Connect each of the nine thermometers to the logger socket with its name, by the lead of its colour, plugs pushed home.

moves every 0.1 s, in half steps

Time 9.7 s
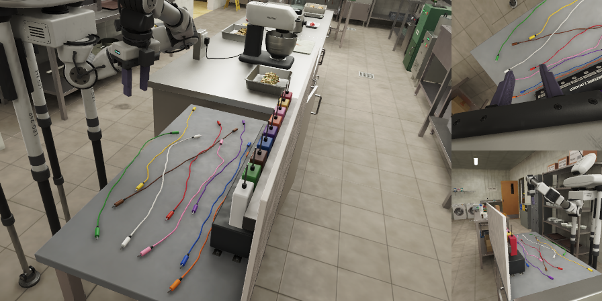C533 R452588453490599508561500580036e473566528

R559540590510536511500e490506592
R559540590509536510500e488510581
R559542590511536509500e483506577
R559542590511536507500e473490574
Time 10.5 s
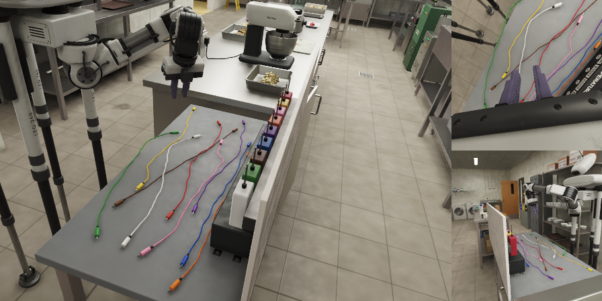C533 R474604487486595528590500544023e464565558

R561540590514536504500e474492542
R561540590514536504500e476500542
R561542590513536502500e479506538
R561542590515536501500e481512540
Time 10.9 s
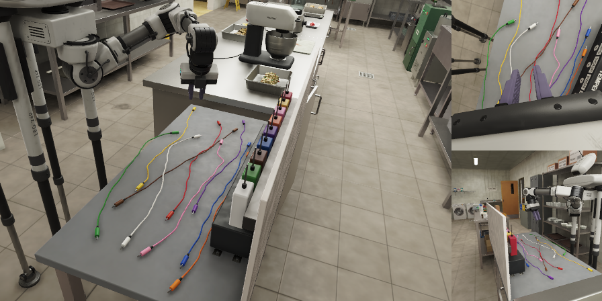C533 R488613508492591541598500518023e459564567

R561542590515536501500e483520539
R560540588515536501500e478506535
R554538581513534500500e469488529
R548530571512530498500e473486526
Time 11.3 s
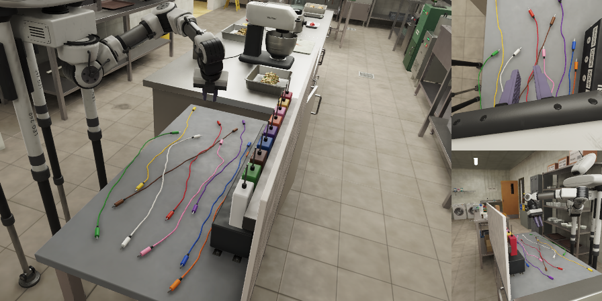C533 R498620523501587549600501497023e455565574

R533522550508522498500e481498521
R522514531506514498500
R511508513
hold
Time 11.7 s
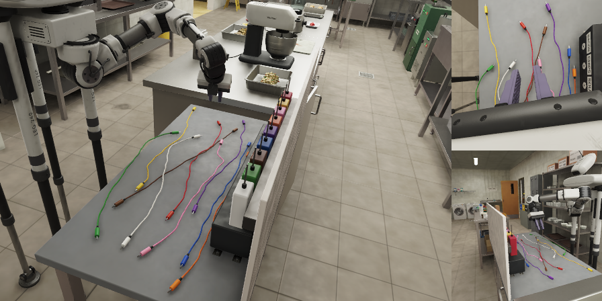C533 R504624530507585553599500486023e452565577

R500500500
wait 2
R501500491
R503502478
R506510446500506500500
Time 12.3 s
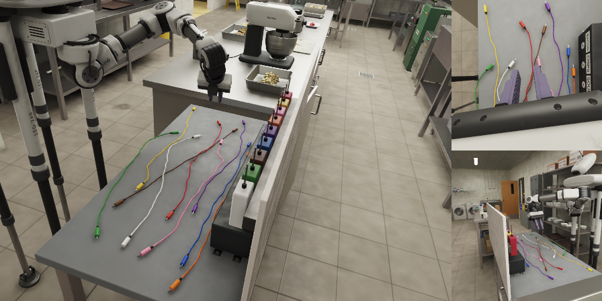C533 R504624529507585553599500486023e453566576

R509518417498514501500
R508520409498526501500e541508451
R508518420496536501500e529506461
R505514431496542499500e519506473
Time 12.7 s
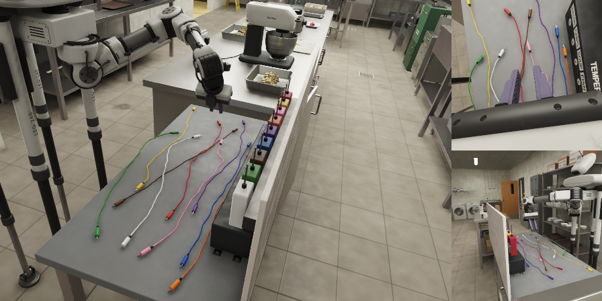C533 R505627514513585551597500474023e461567567

R504514434496542501500e518510477
R504514434496542501500e517510480
R502516434496542501500e517510480
R501516437496542501500e515512481
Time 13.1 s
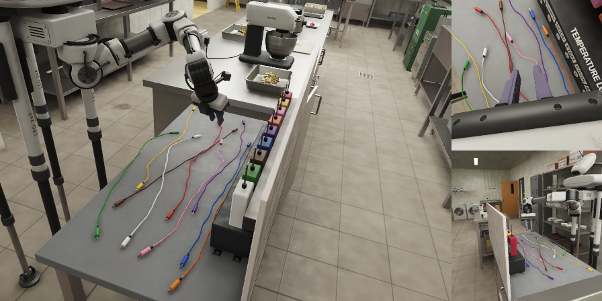C533 R506630499528587541583500444023e465569562

R500516435497540503500e516512478
R500516435497540503500e516512478
R500516435497542503500
R499516437496542501500
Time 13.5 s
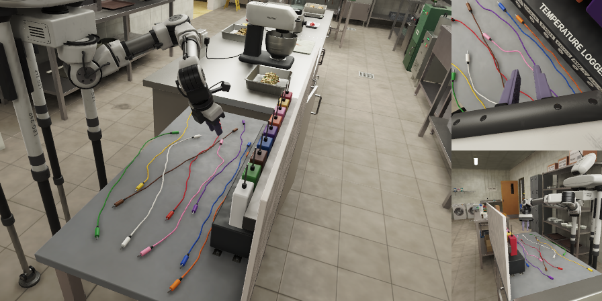C533 R506634486536588530564500423023e468572557

R496516436497542503500
R496516436499540503500
R497514434499540503500
R496516436499542503500e512512479
